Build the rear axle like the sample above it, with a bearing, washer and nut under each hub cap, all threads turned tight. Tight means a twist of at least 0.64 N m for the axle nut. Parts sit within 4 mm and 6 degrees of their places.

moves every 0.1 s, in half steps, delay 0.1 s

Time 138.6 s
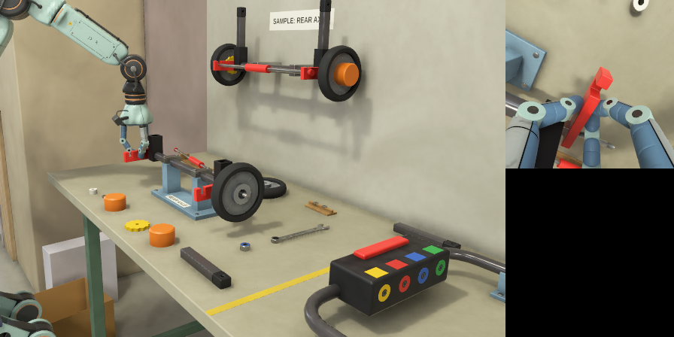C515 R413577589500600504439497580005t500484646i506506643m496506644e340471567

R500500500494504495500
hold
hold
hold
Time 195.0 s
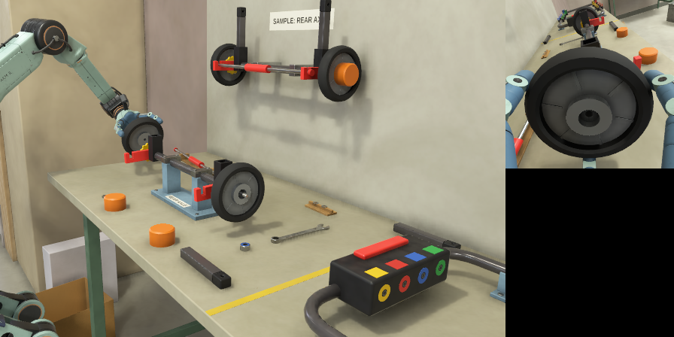C515 R409571617557529423429564472132t500425647i564536647m436536647e342494608

R491532483469492515500
R498528485483496509500
R501518490493500505500
hold
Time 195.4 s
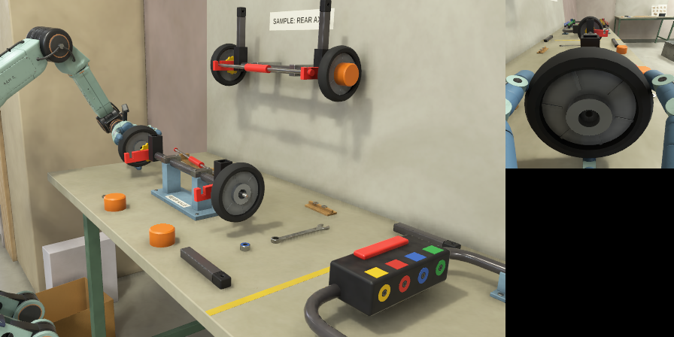C515 R408577614558519421425549456132t500425647i564536647m436536647e344500612

R500500500500500500500
hold
hold
R501500499494500495500
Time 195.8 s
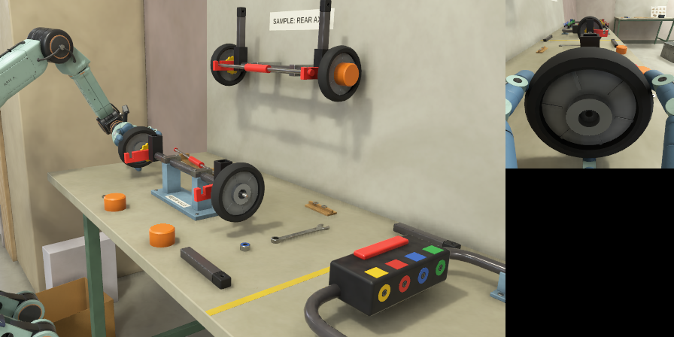C515 R408578613558519421425549456132t500425647i564536647m436536647e344500612

R503502497488500492500
R504504496485500489500
R503502494485500489500
R503502494487500491500
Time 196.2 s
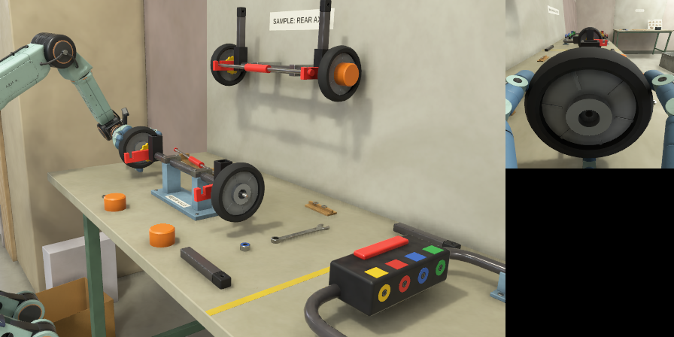C515 R408578613559508420428550452132t500425647i564536647m436536647e346504614

R504502493488500492500m537474501
R507502490
R508500488497500497500
hold
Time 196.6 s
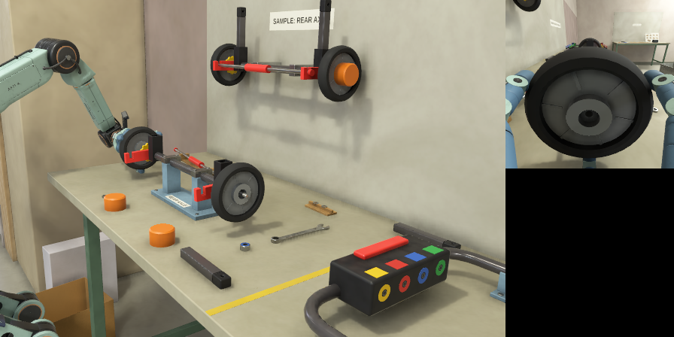C515 R409578611559501419430550449132t500425647i564536647m436536647e347508616

hold
hold
R509500487
R517500475
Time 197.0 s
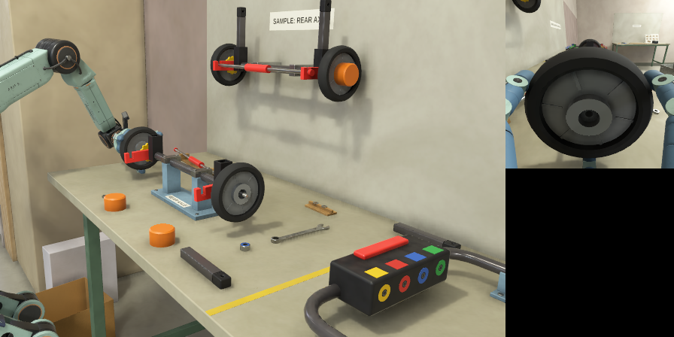C515 R410578610559500420430550449132t500425647i564536647m436536647e348508616

R522498471
R527498462t500531503i459477501m541477501
R531500458
R532500456
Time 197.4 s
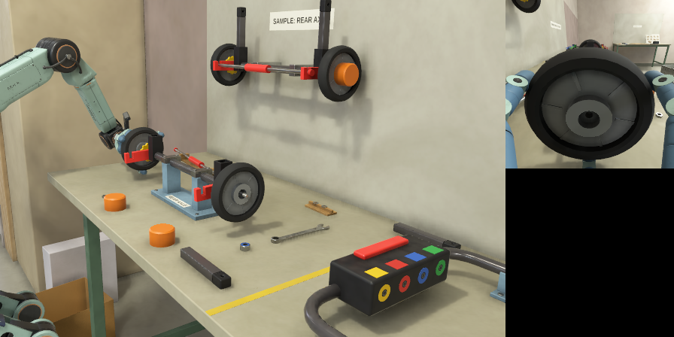C515 R415578604559500419430550449132t500426647i564537647m436536647e351507612

R513498483
R505500494
R504500493
hold
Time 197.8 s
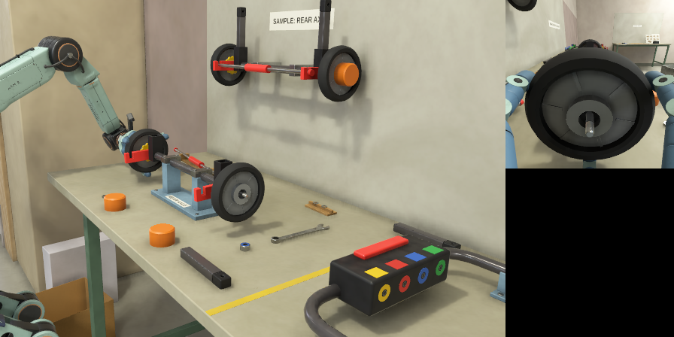C515 R416578602559500420430550449132t500426647i564537647m436537647e352506611

hold
R501500499t500523503i469481503m531482503
R500500500t500508502i490494503m510494503
Rt500499500i501501500m499500500
Rt500497500i503501500m498501500
Rt500495500i504502500m497502500
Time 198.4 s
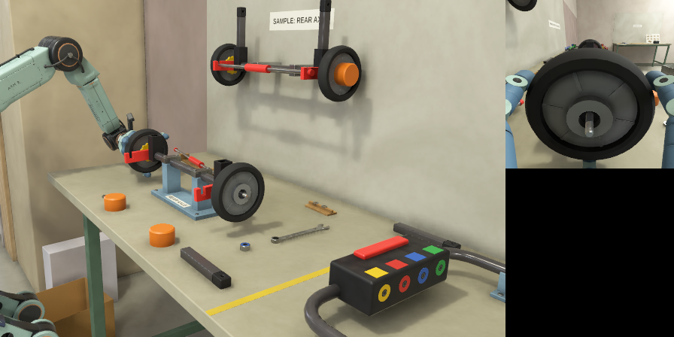C515 R416578601559500420430550449138t500423647i566539647m433538647e352506611

Rt500494500i505502500m496503500
Rt500495500m496503500
R497500503
R485500522t500500499m500501500
R473502538t500501500m501500500
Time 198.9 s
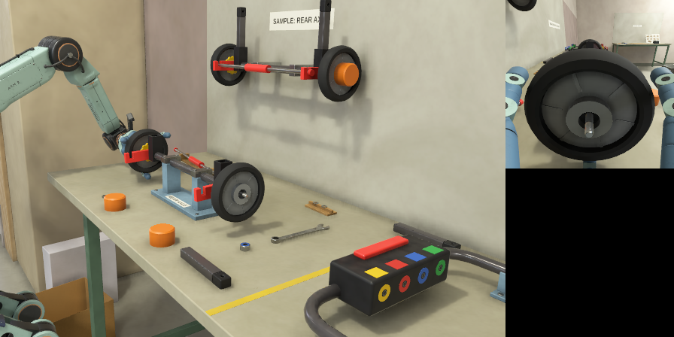C515 R416578602559500420430550449142t500417647i571541647m428541646e352506611

R468502544
R472500539
R482498522
R493500507
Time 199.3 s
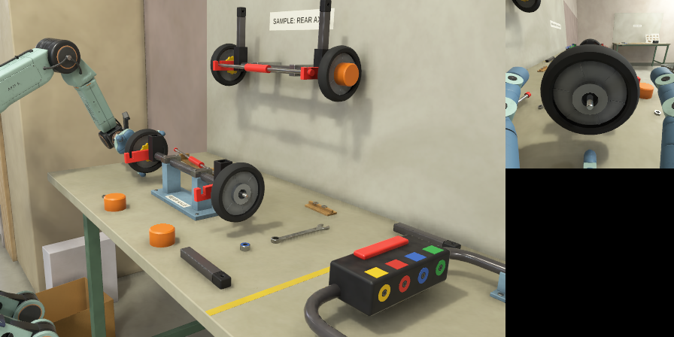C515 R410578610559500420430550449142t500418647i571541647m429541647e348508615

hold
hold
hold
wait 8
R512480511511500502500t500506500i495497500m505497500
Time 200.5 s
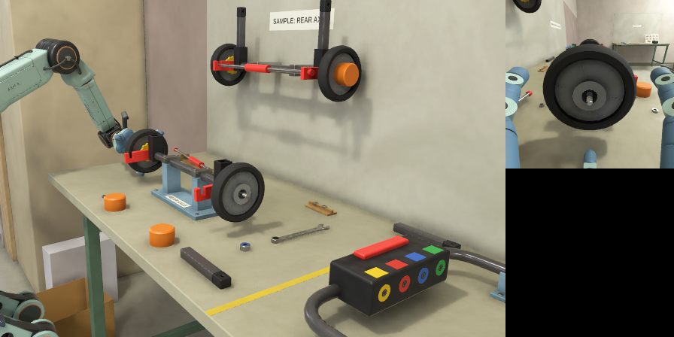C515 R409578611559500420430550449142t500418647i571541647m429541647e348508616

R525458523524500503500t500512500i490494500m510494500
R534438531534502504500t500511500m510494500
R542426537541504506500t500509499i492495499m509494499
R552428532547504505500t500506500i492495500m509494500
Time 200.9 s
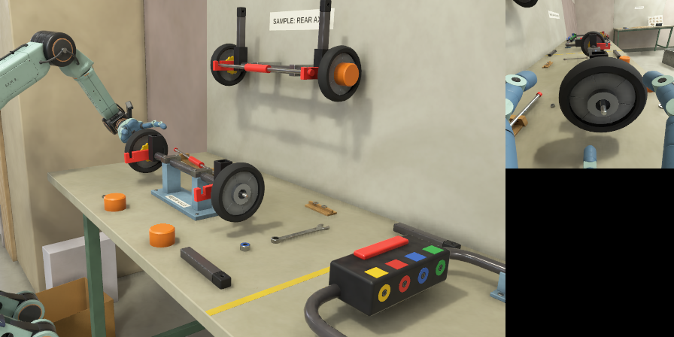C515 R414571616559514420429556458128t500428647i562536647m438536647e346501612

R562436522548506507500t500506500i491494500m510494500
R572450504547508508500t500506500i490494500m511494500
R580464490547510508500t500506500i491495500m510494500
R588478475547512508500t500507500i491495500m510494500
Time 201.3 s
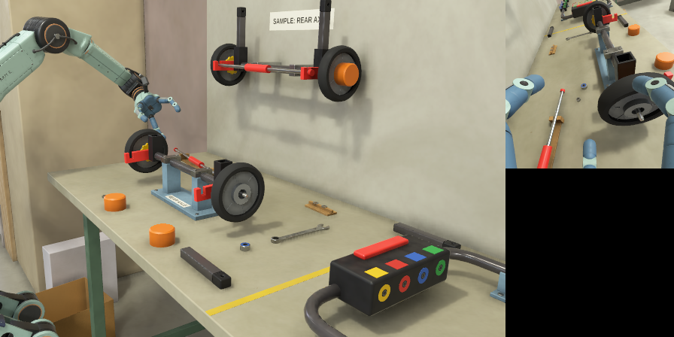C515 R427558621553545428424563483106t500436647i552530647m449529647e347493603

R591492464546512510500t500508500i490494500m510494499
R588504456546514510500t500508500i490494499m510494496
R579514450544516511500t500509500i490494495m511494492
R565528451543518513500t500509500i490494490m512493487
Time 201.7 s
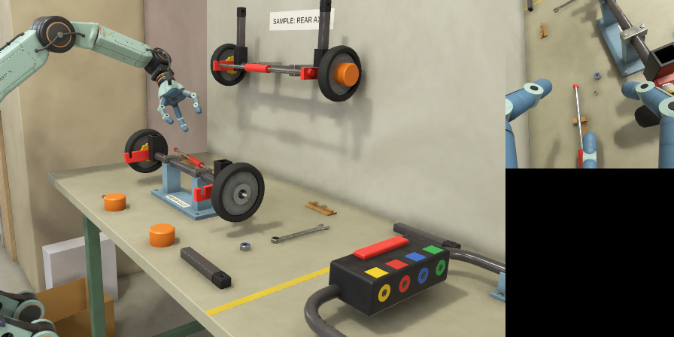C515 R446556614541571443419557514082t500445647i541524647m461522645e355493595

R555542447544520514500t500509499i489494487m510494490
R542558443543520515500t500512493i490495490m508496494
R529568442540520515500t500512489i495497495m503499498
R522578441540522518500t500512487i497498498m503499499
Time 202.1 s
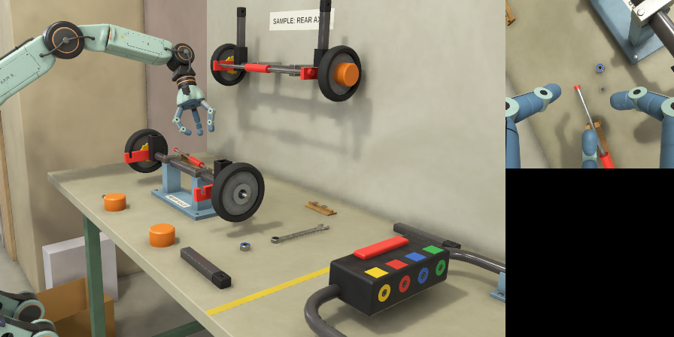C515 R459568602523592468418536545051t500460643i526516633m475514633e368498582

R516578444536522520500t500511492i498498500
R516580444535522521500t500506499i496498498m504497498
R514576450532520519500i489494494m511494494
R509564464523514513500t500496502i499500500m499500500
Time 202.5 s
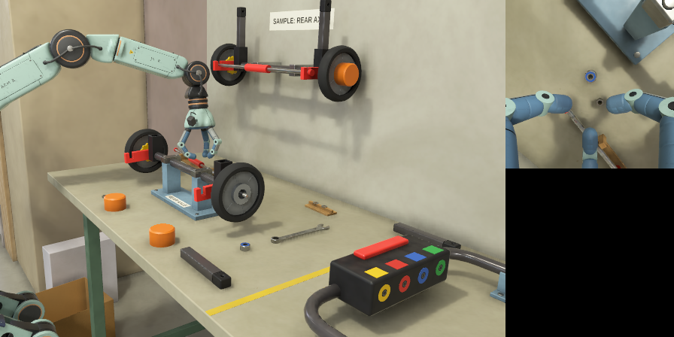C515 R462585590505600492424509565038t500471634i523513632m478513632e377506572

R504548481512506508500t500500498m497502502
R501524493503502503500t500503497i504502503m495503503
R500508497i503501501m497501501
R499500499500500500500t500502499
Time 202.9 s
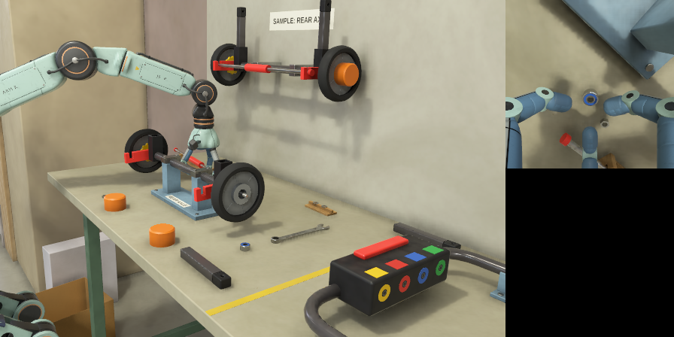C515 R463594587500600500428500569038t500471634i522513632m478513632e380510570

hold
R500502500
R499518501
R497534503
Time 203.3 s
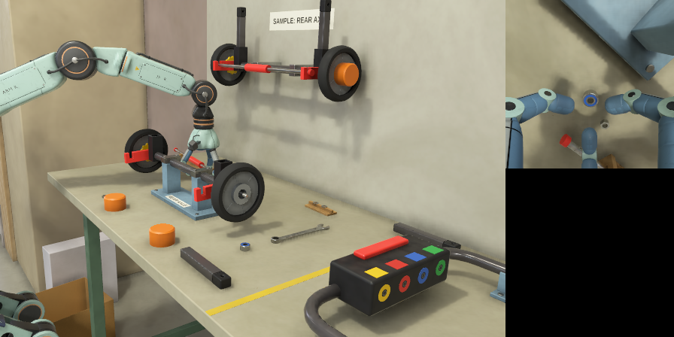C515 R463594587500600500428500569038t500473633i523513632m477513632e380510570

R499534501
R500528500
R500514500
hold
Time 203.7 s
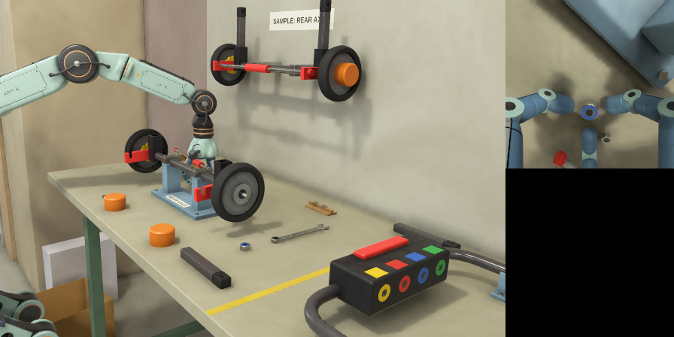C515 R462601587500600500428500569038t500473633i523513632m476513632e381512570

hold
R500500500t500505500i496498500m504498500
hold
Rt500505500i496498500m504498500
Rt500503500i496498500m504498500
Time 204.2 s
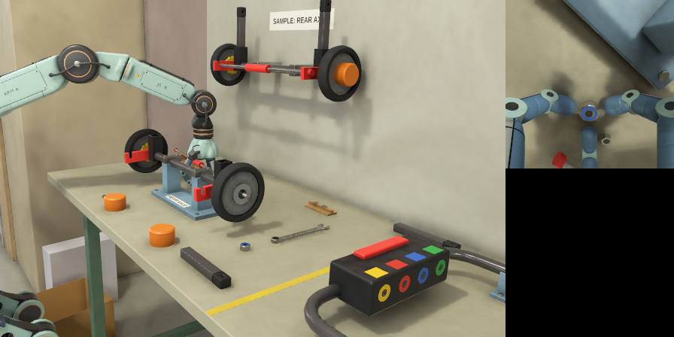C515 R462601587500600500428500569032t500476633i521512632m479512632e381512570

Rt500503500i496498500m504498500
Rt500503500i496498500m504498500
Rt500503500i496498500m504498500
Rt500504500i496498500m504498500
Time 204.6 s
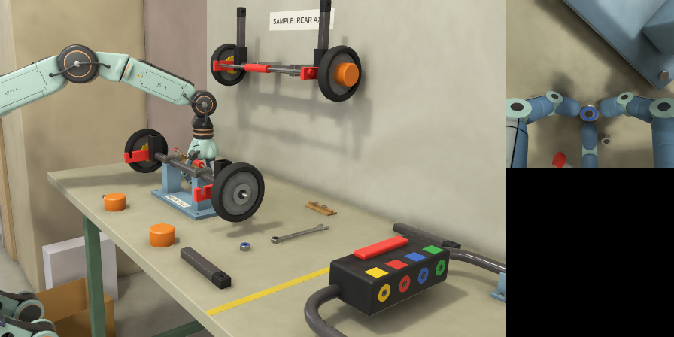C515 R462601587500600500428500569022t500481633i516510632m484509632e381512570

Rt500504500i496498500m504498500
Rt500504500i496497500m504498500
Rt500500499i500499500m501500500
Rt500502498i496497497m504497497
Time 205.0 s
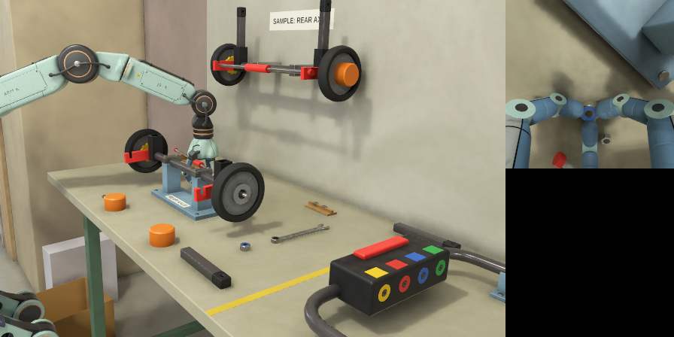C515 R462601587500600500428500569016t500484633i514508633m486508633e381512570

Rt500503497i495497496m505497496
Rt500504498i494498497
Rm506497497
Rt500505497i493497496m506496495
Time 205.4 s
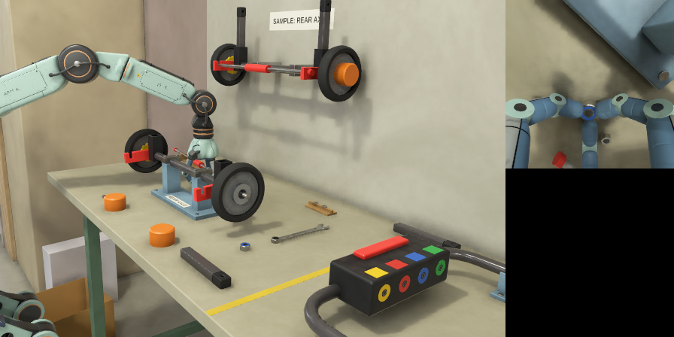C515 R462601587500600500428500569016t500483633i513507633m487508633e381512570

Rm507495495
Rt500506497i492496495m508495495
Ri491496495m509494494
Rt500507496i490495494m509494493
hold
Rt500508495i489495493m511493492
Rt500509495i488494492m512493491
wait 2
R500482500
R497460503
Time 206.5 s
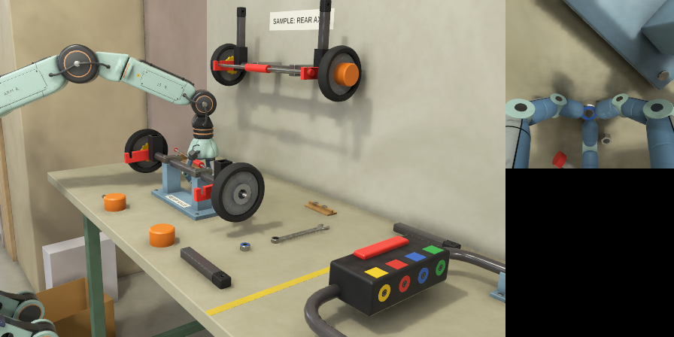C515 R462600587500600500428500569015t500484633i513507633m487508633e381512570

R493446510494496495500
R485442519485490489500
R476428535474482484500
R469416545462476479500
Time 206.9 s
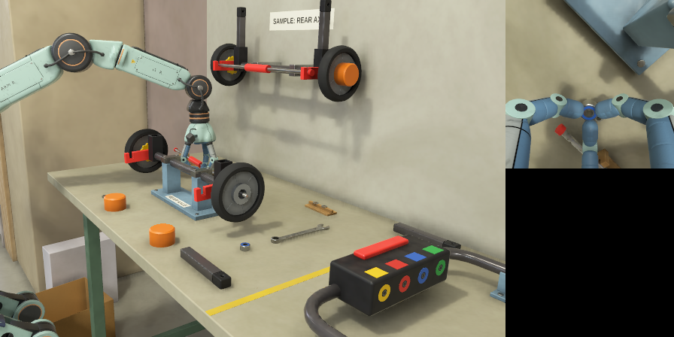C515 R460588589506600492424509565015t500484633i513507633m487508633e377505572

R461414551458476478500
R457418553457476479500
R449426549455476480500
R441436546454478482500
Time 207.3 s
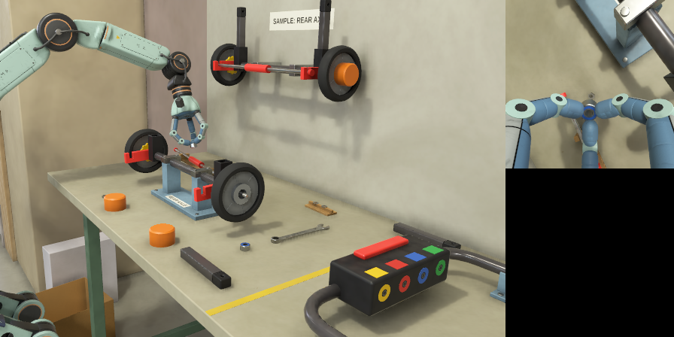C515 R452570600526590465418540541015t500484633i513507633m487508633e363492582

R430444547451478485500
R420452545450480486500
R414464540451482488500
R408474537450484489500
